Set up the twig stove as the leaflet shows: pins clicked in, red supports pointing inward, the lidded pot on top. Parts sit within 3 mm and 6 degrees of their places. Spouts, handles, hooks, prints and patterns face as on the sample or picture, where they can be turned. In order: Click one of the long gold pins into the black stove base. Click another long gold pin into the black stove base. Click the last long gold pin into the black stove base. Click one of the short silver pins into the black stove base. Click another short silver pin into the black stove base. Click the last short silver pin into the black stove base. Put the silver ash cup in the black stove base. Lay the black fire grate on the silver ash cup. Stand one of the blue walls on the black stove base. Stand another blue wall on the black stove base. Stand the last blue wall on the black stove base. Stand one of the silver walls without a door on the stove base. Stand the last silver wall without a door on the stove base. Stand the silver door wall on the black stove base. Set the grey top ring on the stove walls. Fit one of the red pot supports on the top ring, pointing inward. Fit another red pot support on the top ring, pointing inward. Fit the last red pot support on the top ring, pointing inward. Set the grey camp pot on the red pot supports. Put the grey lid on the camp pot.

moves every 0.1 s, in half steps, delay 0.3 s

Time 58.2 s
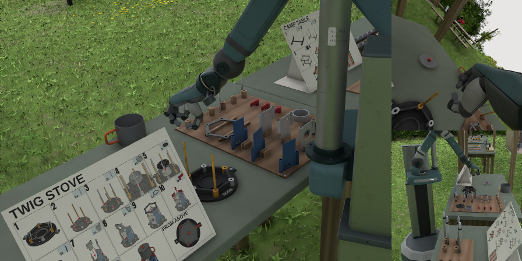C529 R480645518489599505413488548005t518532606i518562608m506543574e564530476

R514508611502518500500
R514508611502516500500
R514508611502516500500
R514508611500516500500
R514508611500516500500
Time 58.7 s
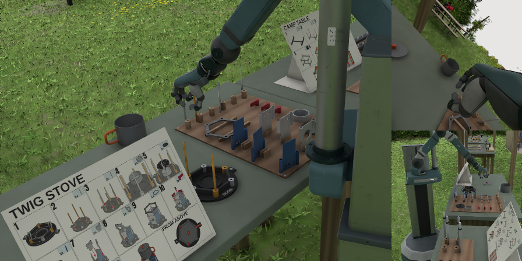C529 R483646547491599506423489562005t518532606i518562608m506543574e563536487

R514508611502514500500
R514508607502512500500
R512506601502512500500
R509506584500510500500
R508504564500508500500
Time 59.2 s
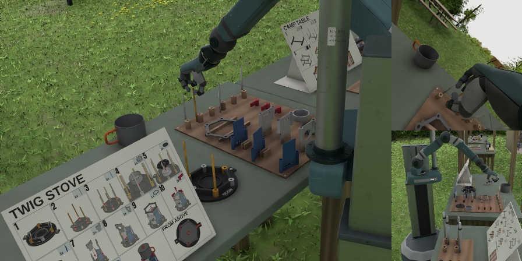C529 R486648577493600507432490573005t518532606i518562608m506543574e561546501

R507502539
R504500520
hold
hold
hold
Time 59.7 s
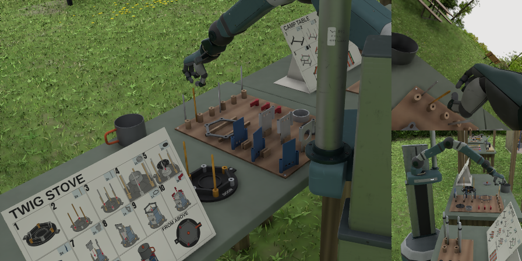C529 R488650594494600507437491577005t518532606i518562608m506543574e561557510

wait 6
R500504500
R498510498
R495518495
R493526493500498500500
R493528493
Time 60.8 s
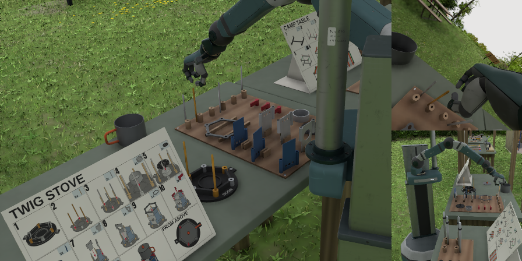C529 R488650595494600507437490577005t518532606i518562608m506543574e561558511

R495524495
R497516496
R499510496
R500504498
hold
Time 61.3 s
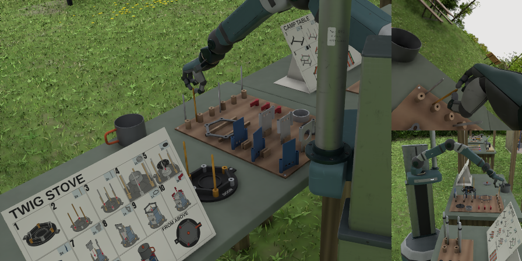C529 R486656594494600507436490577005t518532606i518562608m506543574e559561512

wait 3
R500500500
hold
hold
Rt500504500i501495500
hold
Ri501494500
Rt500502500i500494500
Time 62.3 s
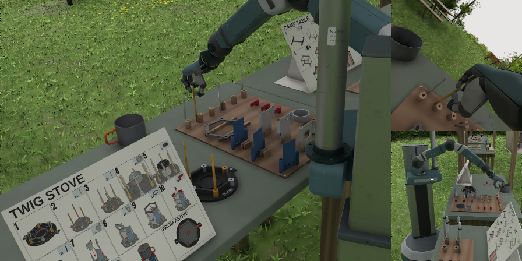C529 R486657593494600507436490577005t518532606i518562608m506543574e559562512

Ri500495500
Rt500497500i500497499
Rt500499499m500501500
Rt501501498i501498498m500500497
Rt501503498i501497498
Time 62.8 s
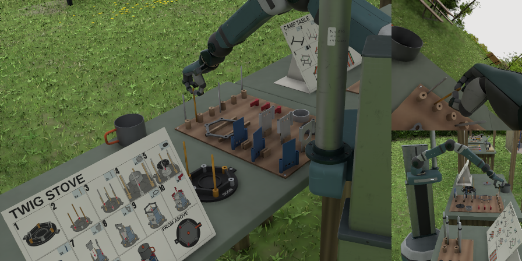C529 R486657593494600507436490577000t518536607i519555609m506543574e559562512

Rt500503499m500500497
Ri500497499m500500497
Rm500500497
Rm500500497
Rt500503499m500500497
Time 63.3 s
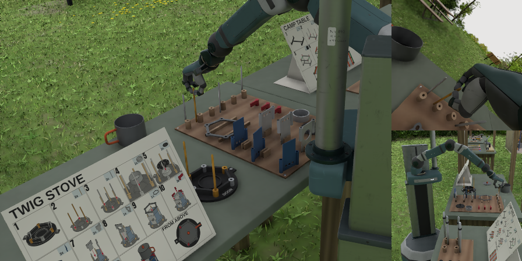C529 R486657593494600507436490577000t518536605i519553607m506543571e559562512

Rm500501498
hold
hold
R500492500
R500484500
R500468500
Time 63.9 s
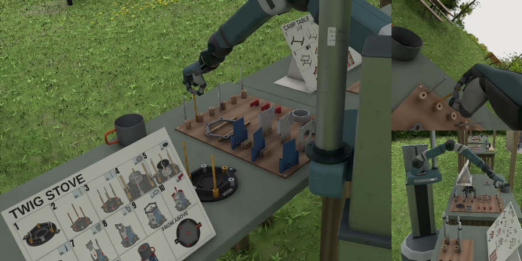C529 R486657593494600507436490577000t517536606i519553608m506544566e559562512

R502454498
R503442485500498500500
R506440468
R511454439500494500500
R517476416500492500500
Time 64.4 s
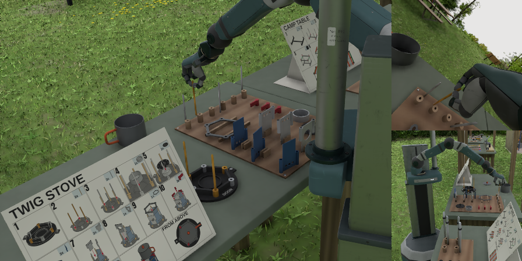C529 R486650593494600507436490576000t517536606i519553608m506544566e560558510

R519492403500492500500
R520502397500490498500
R520508397498490498500
R518508397498490498500
R518508397500488498500
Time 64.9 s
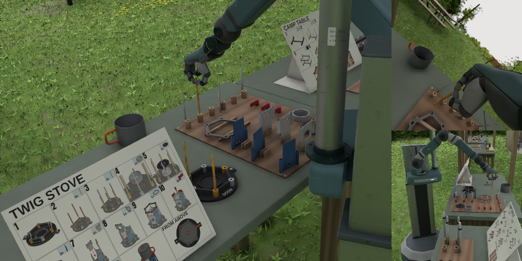C529 R490641573493599508432489572000t517536606i519553608m506544566e565542500

R517508395500488498500
R517508395498488498500
R518508397498486498500
R517508395500486498500
R517508395500484500500
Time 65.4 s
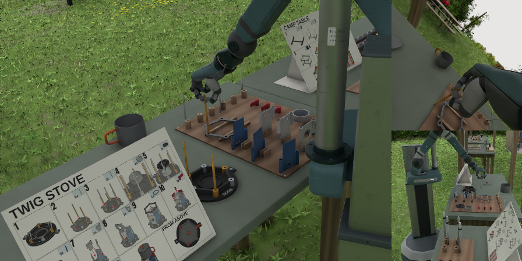C529 R496644545493600507424490564000t517536606i519553608m506544566e570531487

R516508399500484500500
R515508406498484498500
R512506423498486498500
R508504442498490500500
R503504463498494500500
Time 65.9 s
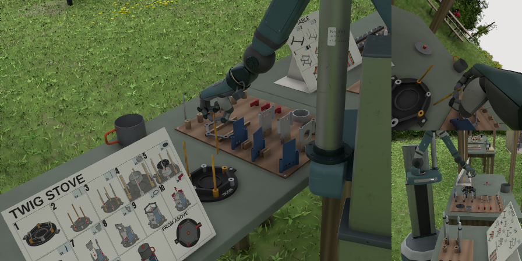C529 R501646518492600506416490553000t517536606i519553608m506544566e574525476

R500502480
hold
hold
hold
hold
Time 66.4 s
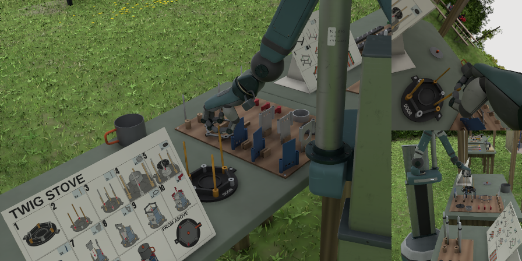C529 R503647507492600505412491547000t517536606i519553608m506544566e576523471

hold
hold
hold
hold
hold
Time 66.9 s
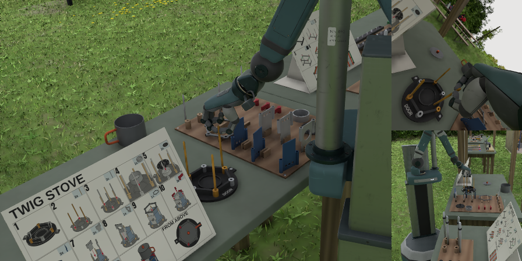C529 R503647506492600505412491547000t517536606i519553608m506544566e576523471

R503500506
R504500513500502500500
R506504523500506502500
R510508531501508504500
R509516529501508504500
R508522521500506502500
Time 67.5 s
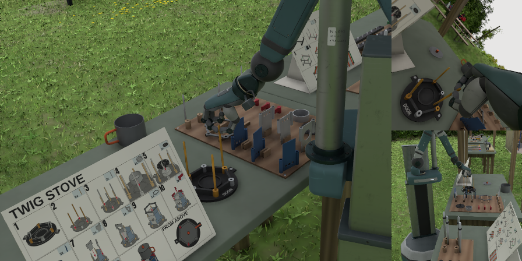C529 R503647508492600505413491548000t517536606i519553608m506544566e576523471

R504524511
R503522504
R502516502
hold
R502504500
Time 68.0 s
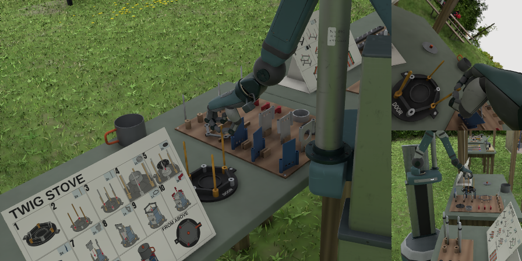C529 R505652514491599506416489553000t517536606i519553608m506544566e571526476

hold
hold
hold
R500500500
R500496500
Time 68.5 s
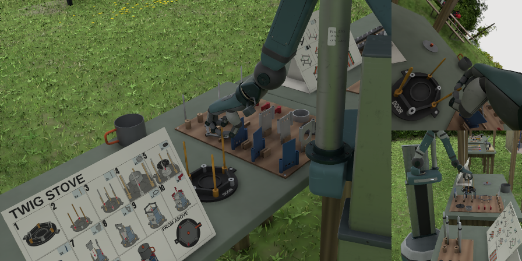C529 R505653514491599506416489553000t517536605i519553607m506544566e571526477

R500492498
R500488500
R500492502
R501502504
R500508502
R500510500
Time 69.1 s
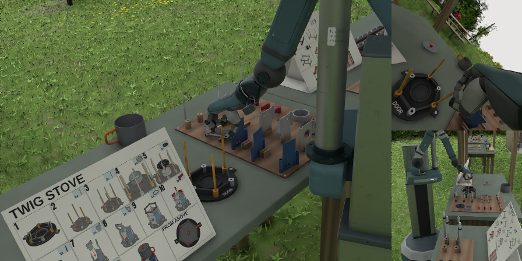C529 R505652514491599506416489553000t517536606i519553608m506544566e572526476

R500508500
hold
R502502500t502503500i501497499m500500499
hold
hold
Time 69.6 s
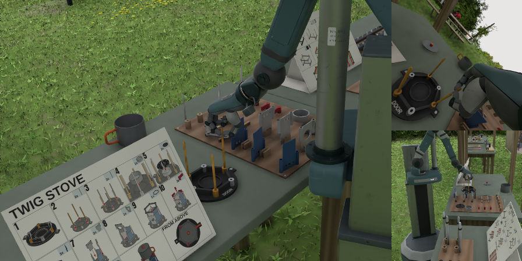C529 R505654514491599506416489553000t517536606i519553608m506544566e571527477

hold
R500502500t500504498i500496497
Rt501508496i501492495
R500502500t501512493i502489492
R500504500m500501499
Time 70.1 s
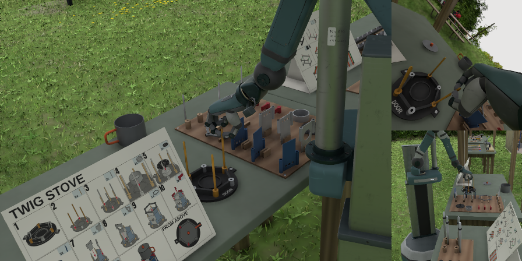C529 R505654514491599506416489553000t519536607i520553608m506544565e571527477

Ri502488493m500501498
hold
hold
hold
hold
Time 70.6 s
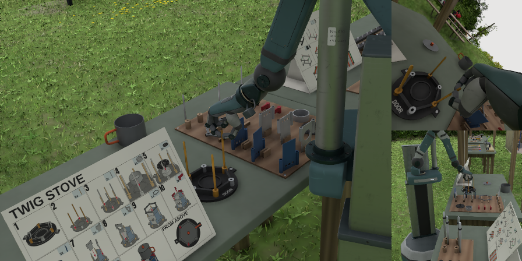C529 R505655514491599506416489553000t518537606i519552608m506545564e570527477

R500504500
R500506500
R500508500
R500506500
R500504500
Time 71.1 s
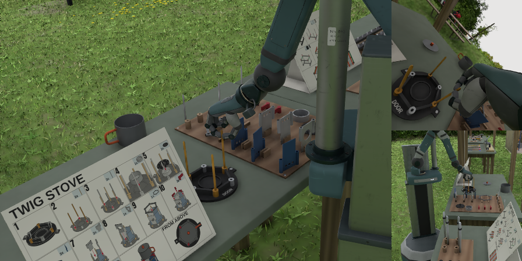C529 R505655514491599506416489553000t518536607i520552608m506545563e570527477

R502502500
hold
hold
R500500500
Rt502515492i502487491
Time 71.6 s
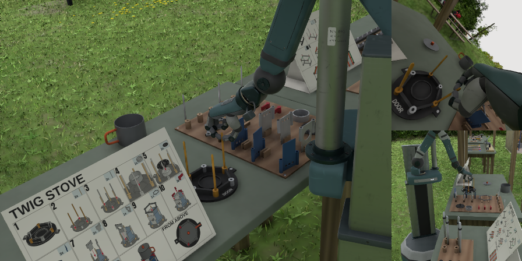C529 R505656514491599506416489553000t518536607i520552608m506545563e569528478

R500502500t502517490i502485489
R500504500t502517489
R500510500i503485489
R500514500
R502516500500500500500
R502518500
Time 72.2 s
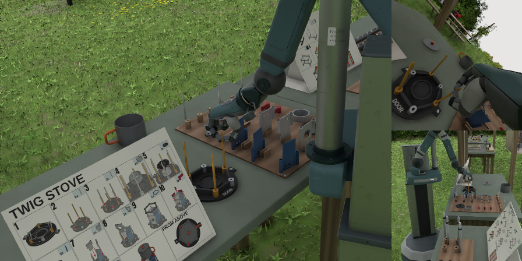C529 R505657514491599506416489553000t518537607i519552608m506545563e568528478

hold
hold
hold
R502518502t502520489i504481487
R502520502t502521488i504481486
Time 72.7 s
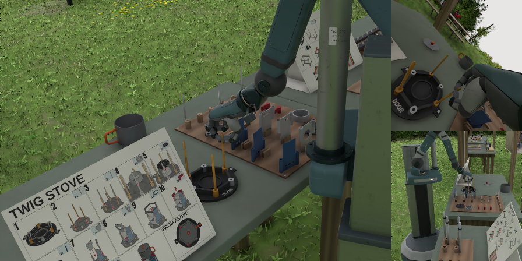C529 R505658514490599507416488553000t518537605i519553607m506545563e567529479

R500522502
R500524502
hold
hold
R502526502
R502528502
R500530502
R500532502
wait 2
R500530502
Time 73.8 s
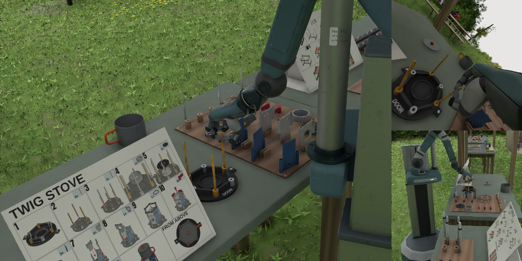C529 R505658514489599507416487553000t518537604i519553607m506545563e567529479

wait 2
R500526502
R500520502
R500512502
R500502502
R500498502
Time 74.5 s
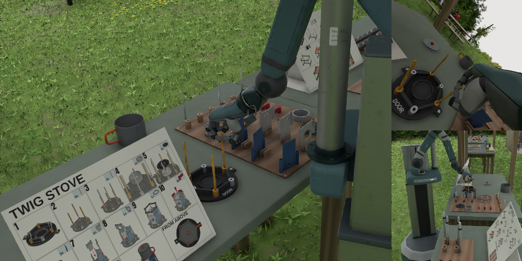C529 R505658514489599507416487553000t518537603i519554607m506545563e567529479

R500498502i505479484
R500498502
hold
hold
R500502502
R498506502
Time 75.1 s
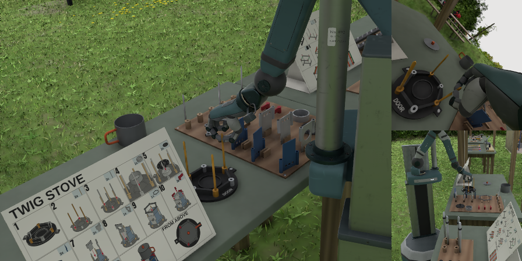C529 R505657514491599506416489553000t518538606i519553609m506545563e568529478

R500512502
R500520502
R500524502
R500526502
hold
hold
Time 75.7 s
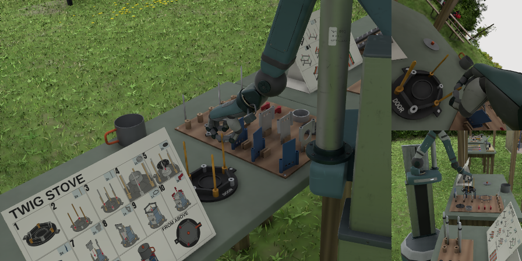C529 R505658514490599507416488553000t518537605i519553608m506545563e567529479

R500512502t502516492i504484489
R500502502t500506498i501494497
R500500502t500499500i500501500
Rt500496500i500503500
Rt500495500i500505500
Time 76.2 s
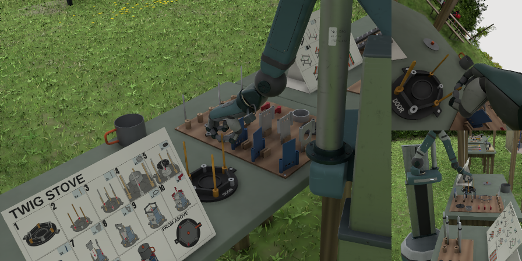C529 R505658514490599506416488553000t518537605i519553608m506545563e567529479

hold
Rt500498500i499506499m500499503
Rt500501501i499505500m500499506
R500498500t500501501
R500494500t500500501m500500506
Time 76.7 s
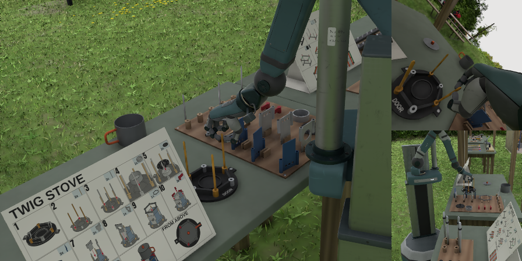C529 R505658514491599506416489553004t518532605i519558608m506545564e568529479

R500484500m500500502
R502468500m500500502
R503454506500502500500m500500502
R508452531500508500500
R515458558500514500500m500500502
